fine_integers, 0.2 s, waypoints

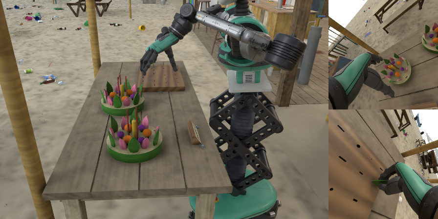R 549 -457 43, -3 -27 -96, 97 21 -9, 3, tips 15 37 124, 24 56 126, 7 56 125, -10 40 61, -21 39 55. L 349 400 281, -1 0 -100, -94 -34 0, 96, tips 15 12 123, 21 -106 124, 4 -106 125, -13 -107 122, -28 -104 102. Base. Camera 178 1362 612, 14 -88 -45, -99 -16 0
54898,-45685,4301,18491,23278,-3477,337,1528,3719,12435,2362,5555,12585,681,5557,12542,-952,4047,6106,-2114,3907,5541,34925,40047,28095,-25759,17980,103,9600,1509,1199,12309,2107,-10567,12423,400,-10621,12529,-1251,-10689,12155,-2811,-10441,10220,0,0,0

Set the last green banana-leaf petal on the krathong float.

54898,-45685,7301,18490,23279,-3474,0,1612,4352,12253,2296,5224,12529,658,5304,12425,-953,4149,5986,-2090,4007,5383,34979,40105,28131,-25759,17980,103,9600,1509,1199,12309,2106,-10567,12423,400,-10621,12529,-1251,-10689,12155,-2811,-10441,10220,-12,-27,-5
